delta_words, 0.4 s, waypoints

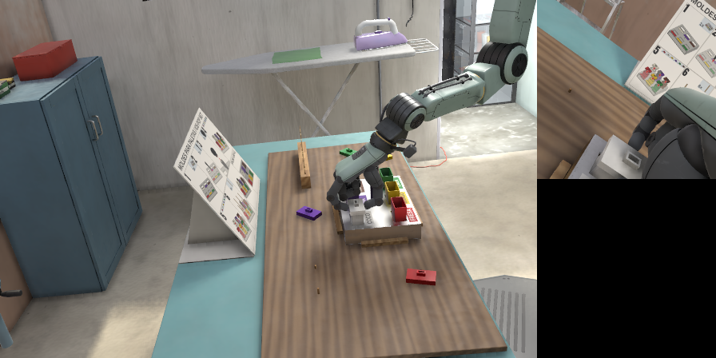R 137 643 1096, -2 100 -4, -100 -2 2, 21, tips 22 29 129, 23 84 131, 8 54 76, -13 51 67. Base. Camera 724, -5 44 90, 99 12 0

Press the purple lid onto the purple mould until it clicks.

R left 5 up 20 tipaway 0 open 8t500494499i499507499m500499511r500497510 B500500500
